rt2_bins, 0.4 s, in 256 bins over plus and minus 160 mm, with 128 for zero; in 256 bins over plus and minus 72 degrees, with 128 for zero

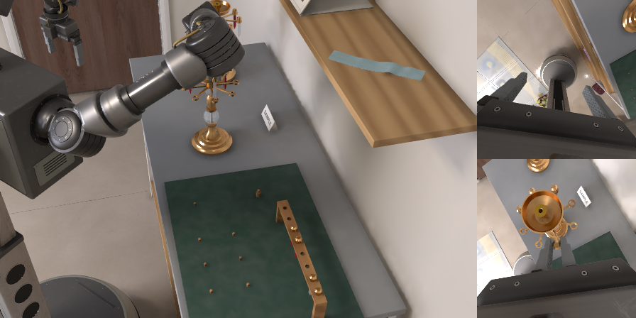R 576 -276 332, 38 22 -90, 51 -86 0, 17. L 367 120 365, 0 0 -100, 0 -100 0, 110. Base. Camera -570 -1138 1312, 61 41 -68, 57 -82 1

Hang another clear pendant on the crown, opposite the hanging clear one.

0 128 128 119 128 128 128 255 128 128 128 128 128 128 0 128 128 128
